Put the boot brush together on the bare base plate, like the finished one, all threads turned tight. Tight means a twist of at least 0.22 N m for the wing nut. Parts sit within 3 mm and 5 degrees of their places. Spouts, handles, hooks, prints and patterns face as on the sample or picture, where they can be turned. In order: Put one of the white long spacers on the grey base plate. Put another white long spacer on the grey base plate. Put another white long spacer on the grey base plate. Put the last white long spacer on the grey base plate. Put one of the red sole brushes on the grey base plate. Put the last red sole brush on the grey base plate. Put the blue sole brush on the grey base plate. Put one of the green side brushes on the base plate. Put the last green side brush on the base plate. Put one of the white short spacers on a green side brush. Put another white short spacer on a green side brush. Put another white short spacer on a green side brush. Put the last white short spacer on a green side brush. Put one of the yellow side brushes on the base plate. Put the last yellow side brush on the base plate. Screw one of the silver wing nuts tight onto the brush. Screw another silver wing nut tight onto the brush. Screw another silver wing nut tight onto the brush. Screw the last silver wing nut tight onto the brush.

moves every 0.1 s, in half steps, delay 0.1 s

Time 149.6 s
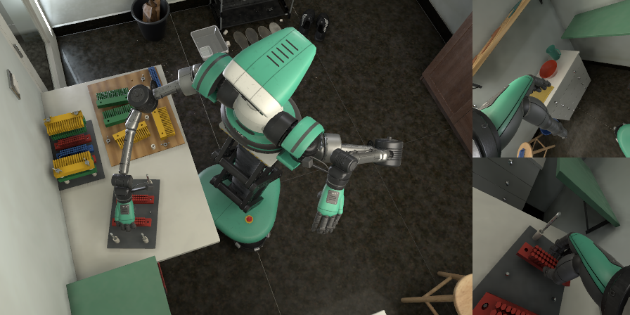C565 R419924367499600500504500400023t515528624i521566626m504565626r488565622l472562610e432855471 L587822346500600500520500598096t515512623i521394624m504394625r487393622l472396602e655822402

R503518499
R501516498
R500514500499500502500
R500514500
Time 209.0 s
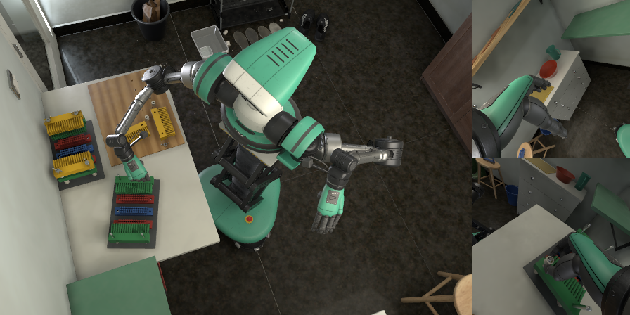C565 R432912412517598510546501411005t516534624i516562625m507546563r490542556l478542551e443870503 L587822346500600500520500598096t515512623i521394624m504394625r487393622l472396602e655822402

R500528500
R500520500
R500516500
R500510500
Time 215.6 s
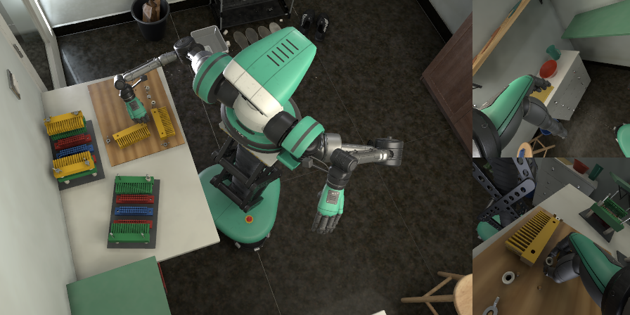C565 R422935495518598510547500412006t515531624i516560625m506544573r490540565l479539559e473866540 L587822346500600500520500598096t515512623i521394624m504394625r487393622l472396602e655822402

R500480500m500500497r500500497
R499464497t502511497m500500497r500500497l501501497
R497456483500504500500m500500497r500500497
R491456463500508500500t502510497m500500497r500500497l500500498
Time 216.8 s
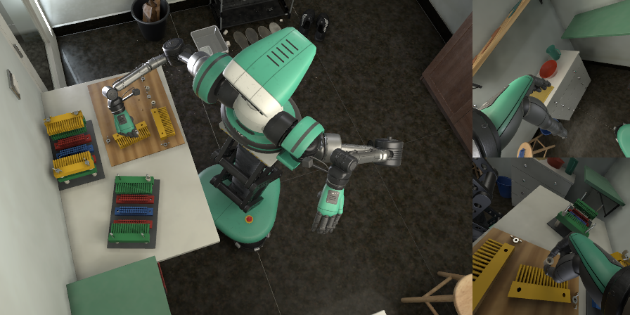C565 R414914460519598506526501403005t515532624i516560625m507545563r490542557l478541552e457862533 L587822346500600500520500598096t515512623i521394624m504394625r487393622l472396602e655822402

R474460395499520502500r499501499
R474460395499520502500
R476460396497518501500
R476462396498518499500
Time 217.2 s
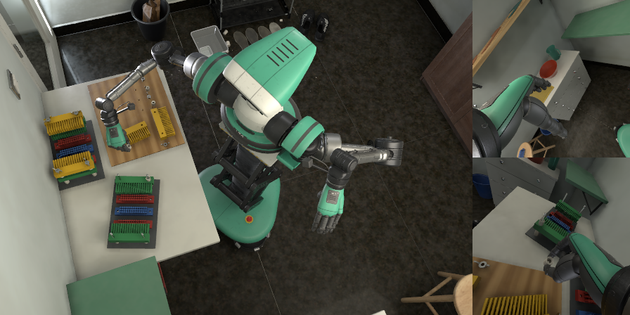C565 R409906439519598504513501401006t515532624i516560625m507545563r490542556l478542551e446859523 L587822346500600500520500598096t515512623i521394624m504394625r487393622l472396602e655822402

R475462398498520499500
R477464403497518501500
R480472420497514501500
R487482439499510502500
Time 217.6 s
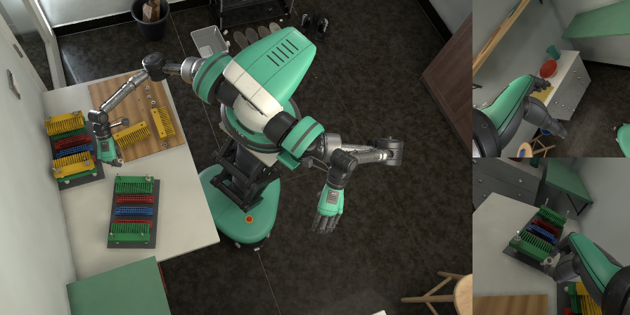C565 R404898419520598500500500400006t515532624i516560625m507545563r490542556l478542551e440863509 L587822346500600500520500598096t515512623i521394624m504394625r487393622l472396602e655822402

R493502463499508502500
R495516482
R498516495
hold
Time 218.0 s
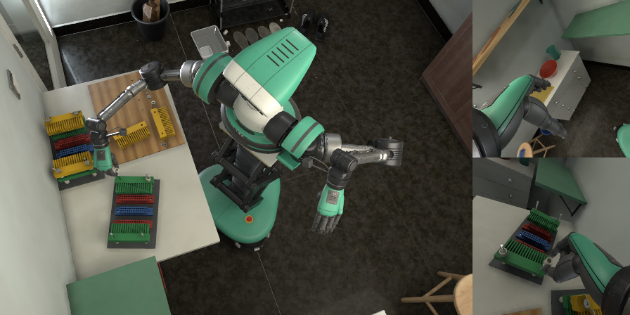C565 R403899412520598499495500400006t515532624i516560625m507545563r490542556l478542551e439865504 L587822346500600500520500598096t515512623i521394624m504394625r487393622l472396602e655822402

R500502500
R500500500
R500500500
R499506497
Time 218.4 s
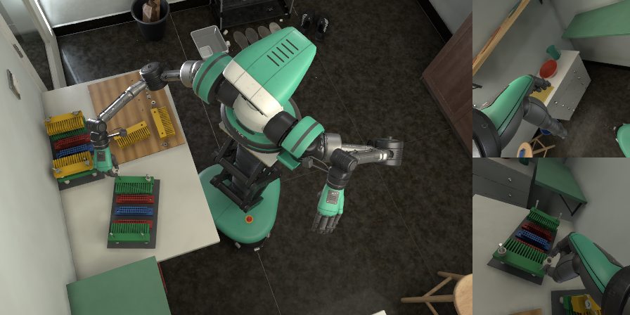C565 R403900412519598499495500400006t515532624i516560625m507545563r490542556l478542551e439865504 L587822346500600500520500598096t515512623i521394624m504394625r487393622l472396602e655822402

R499512497
R499514497
R498514499
R499516502
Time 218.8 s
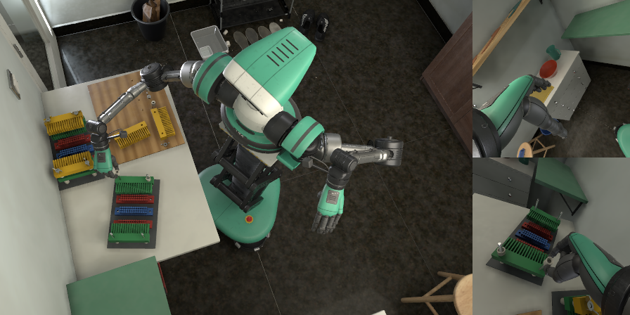C565 R402902412519598499495500400006t515532624i516560625m507545563r490542556l478542551e440866504 L587822346500600500520500598096t515512623i521394624m504394625r487393622l472396602e655822402

R499516502
R500522500
R500528500
R500540500
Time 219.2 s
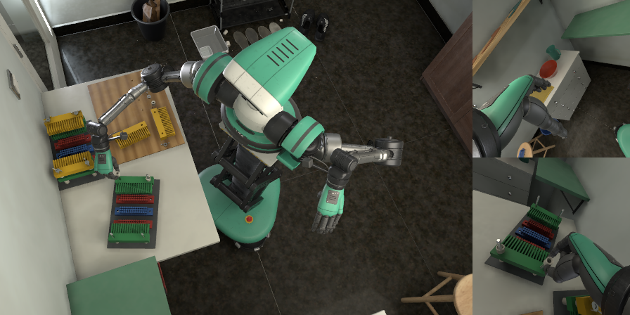C565 R402907412519598499496500400006t515532624i516560625m507545563r490542556l478542551e441867503 L587822346500600500520500598096t515512623i521394624m504394625r487393622l472396602e655822402

R500546500
R500542500
R500530500
R500520500
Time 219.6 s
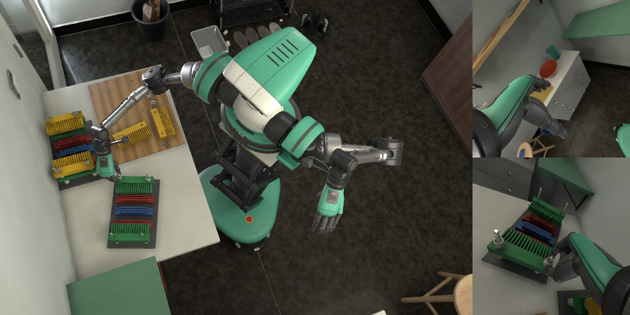C565 R402915412520598499496500400006t515532624i516560625m507545563r490542556l478542551e442870502 L587822346500600500520500598096t515512623i521394624m504394625r487393622l472396602e655822402

R500516500
R500510500
hold
hold
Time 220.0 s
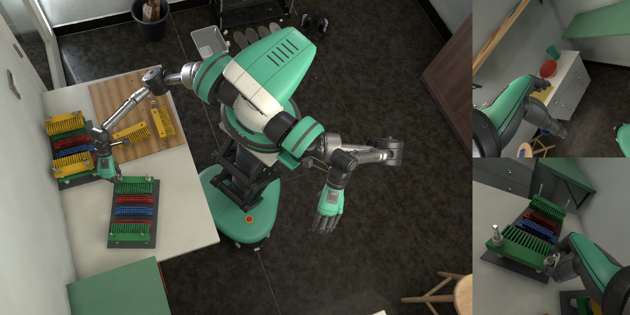C565 R402917412519598499496499400006t515532624i516560625m507545563r490542556l478542551e443870502 L587822346500600500520500598096t515512623i521394624m504394625r487393622l472396602e655822402

Rt501505499i501495499
Rt501500500i500499500
Rt500499500i500501500
Rt500498500i500501500
Rt500498500i500502500
Rt500497500i500503500
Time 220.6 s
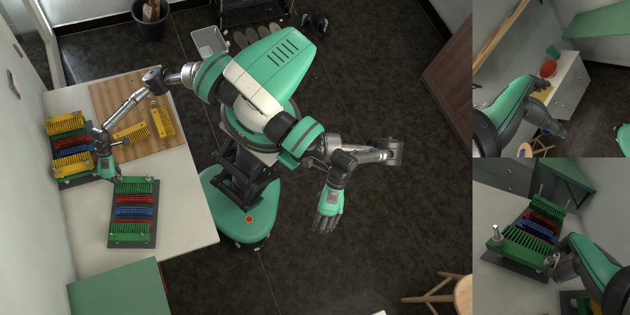C565 R402917412519598499496500400009t515530624i516562625m507545563r490542556l478542551e443870502 L587822346500600500520500598096t515512623i521394624m504394625r487393622l472396602e655822402

Rt500495500i500507500m500498503r500500503l500499501
Rt500496500m500498505r500499504l501497503
Rm500499507r500498507l501498505
Rm500500506l501499503
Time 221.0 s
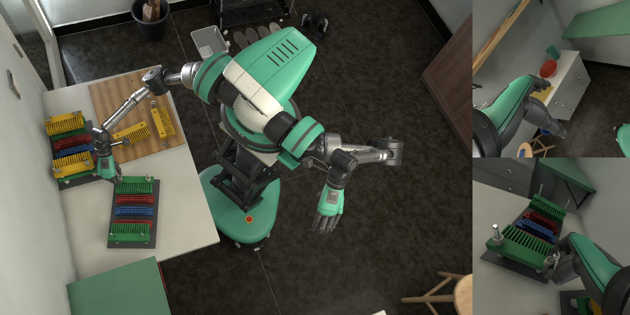C565 R402917412519598499495500400015t515525624i516568625m507543567r490542559l478539553e443870502 L587822346500600500520500598096t515512623i521394624m504394625r487393622l472396602e655822402

R500490500i499501500m500501506r500500504l500500502
R500472500m500501503r500500502l500500502
R499448502m500500502r500500502
R502428505m500500501r500500502l501500502
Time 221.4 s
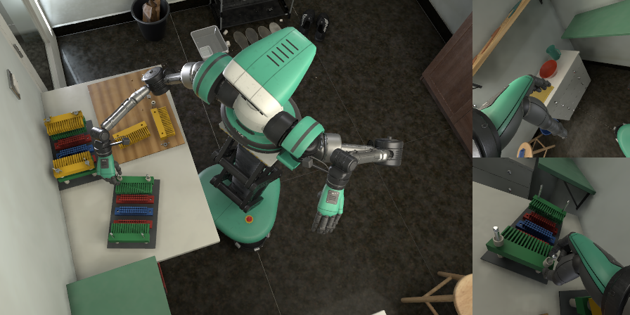C565 R402914412519598499495500400017t515525624i515570625m507544573r490541564l478539557e442869503 L587822346500600500520500598096t515512623i521394624m504394625r487393622l472396602e655822402

R502422519501504498500l501500502
R504430537501508498500
R508456559500510500500l500500501
R512482578500512500500
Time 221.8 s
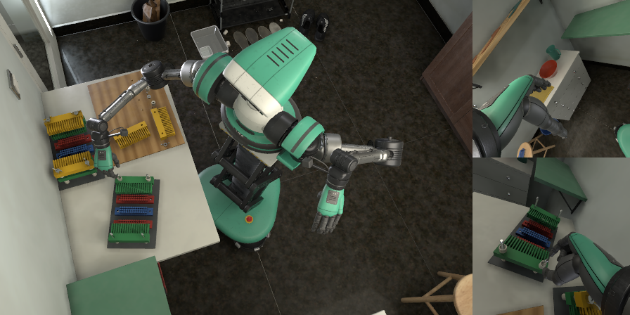C565 R403899417519598498492500400017t515525624i515570625m507543574r490541566l479539559e441862512 L587822346500600500520500598096t515512623i521394624m504394625r487393622l472396602e655822402

R514502588501514498500e537472586
R516514592499516497500e560516570
R517522596499518497500e578546559
R515526604501518498500e590550553
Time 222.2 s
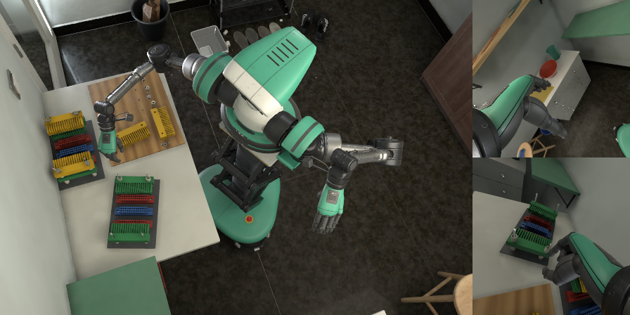C565 R406900434519598495482499402017t515525624i515570625m507544574r490541566l478539559e453863528 L587822346500600500520500598096t515512623i521394624m504394625r487393622l472396602e655822402

R512526610503518499500
R513526614503520499500
R514528615503520499500
R515528613503520499500
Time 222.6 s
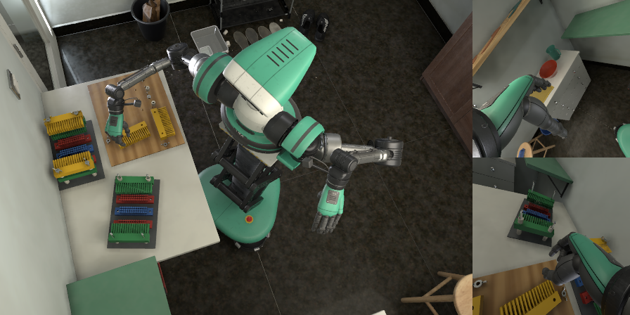C565 R409905456519598493469499405017t515525624i515570625m507544574r490541566l478539559e472870537 L587822346500600500520500598096t515512623i521394624m504394625r487393622l472396602e655822402

R516528611501520498500
R516528611501520498500
R516528611501520498500
R516528611500520500500
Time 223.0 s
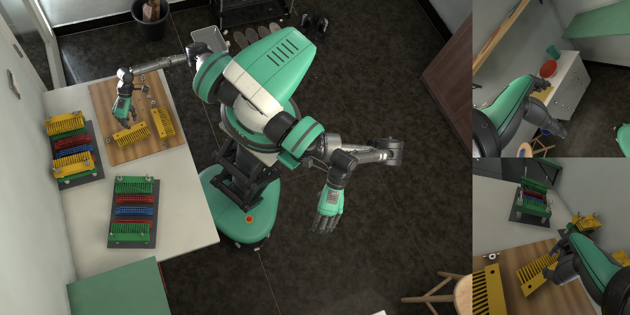C565 R412910478518598490456499410017t515525624i515570625m507544574r490541566l478539559e490872541 L587822346500600500520500598096t515512623i521394624m504394625r487393622l472396602e655822402

R516528611500520500500
R516526611503518499500
R515526609503518499500
R515526609501520498500
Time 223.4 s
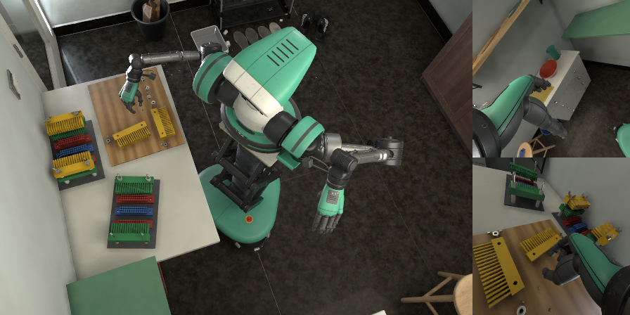C565 R415915501516598488444499417017t515525624i515570625m507544574r490541566l478539559e502872541 L587822346500600500520500598096t515512623i521394624m504394625r487393622l472396602e655822402

R515526609500520500500
R515524609500520500500
R515524604502518501500
R513522590503516499500
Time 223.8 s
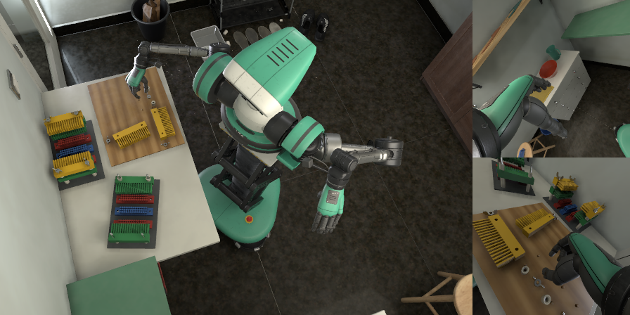C565 R418921523514598485432499426017t515525624i515570625m507544574r490541566l478539559e509872541 L587822346500600500520500598096t515512623i521394624m504394625r487393622l472396602e655822402

R511520571501512498500
R506524545500508500500
R502528523
R499520506
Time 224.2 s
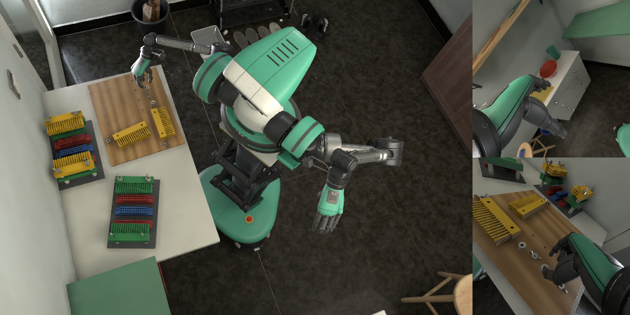C565 R420926536513598484427498432017t515525624i515570625m507544574r490541566l478539559e509872540 L587822346500600500520500598096t515512623i521394624m504394625r487393622l472396602e655822402

R500508500
hold
hold
R500510500503500499500
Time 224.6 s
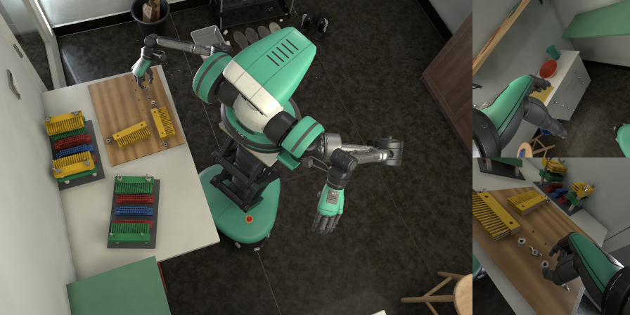C565 R420927536513598484427499432017t515525624i515570625m507544574r490541566l478539559e509873540 L587822346500600500520500598096t515512623i521394624m504394625r487393622l472396602e655822402

R501522498e499500502
R501530498
R502530501
R500524500
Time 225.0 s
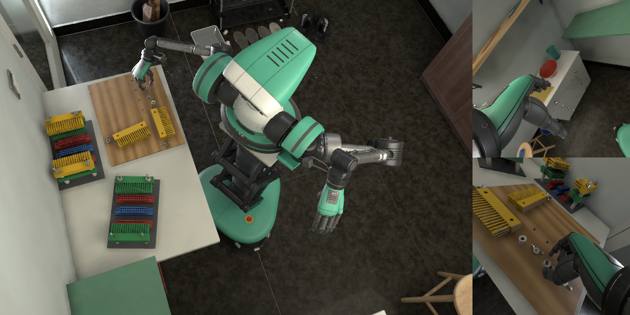C565 R420932536514598485427500432017t515525624i515570625m507544574r490541566l478539559e508874540 L587822346500600500520500598096t515512623i521394624m504394625r487393622l472396602e655823402

R500518500
R500510500
hold
hold
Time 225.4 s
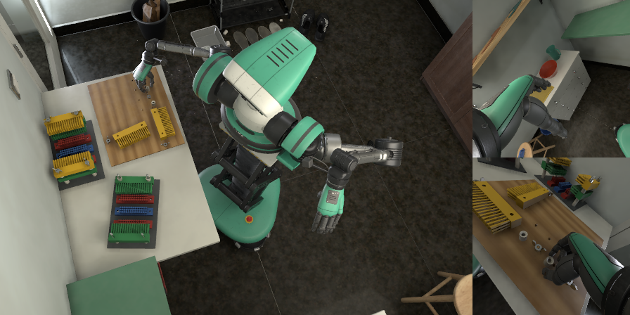C565 R420935536513598485427500432017t515525624i515570625m507544574r490541566l478539559e508874539 L587822346500600500520500598096t515512623i521394624m504394625r487393622l472396602e655823402

hold
Rt500503501i500495500
hold
Rt500504500i500494500
Rt500505500i501494500
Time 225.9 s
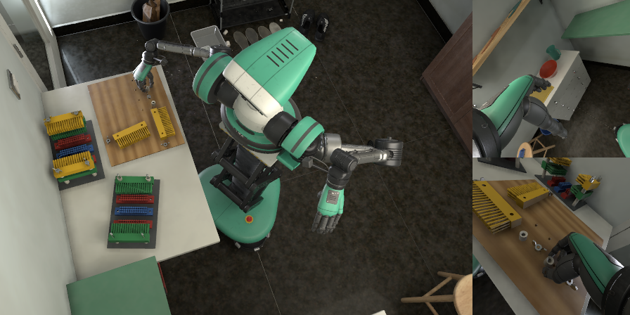C565 R420935536513598485427500432012t515527625i515565626m507544574r490541566l478539559e508874539 L587822346500600500520500598096t515512623i521394624m504394625r487393622l472396602e655823402

Rt500505500i501494500
Rt500504500i501494500
Rt500501499i500498499
Rt500506498i500494498r500500499l500500499
